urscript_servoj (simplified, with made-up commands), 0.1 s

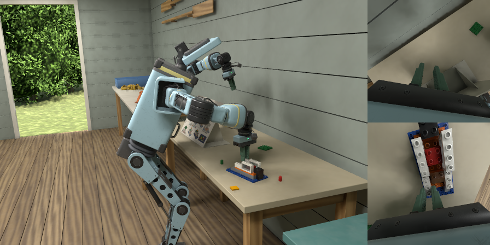R joints 108 75 -99 120 -101 76 -75, 405 -373 64, 0 0 -100, -86 -51 0, 14. L joints 143 62 -93 119 -85 92 27, 475 291 326, 31 0 -95, -47 -87 -15, 24. Torso joints 401. Base. Camera 72 -1866 615, 3 97 -23, 100 -4 -4
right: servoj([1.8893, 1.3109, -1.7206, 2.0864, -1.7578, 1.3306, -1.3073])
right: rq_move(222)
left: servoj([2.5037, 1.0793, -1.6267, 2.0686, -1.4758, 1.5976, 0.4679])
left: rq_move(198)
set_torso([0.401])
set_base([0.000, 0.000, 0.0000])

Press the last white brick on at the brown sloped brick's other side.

right: servoj([1.8856, 1.3186, -1.7216, 2.0847, -1.7597, 1.3258, -1.3158])
right: rq_move(254)
set_base([0.000, 0.000, -0.0001])
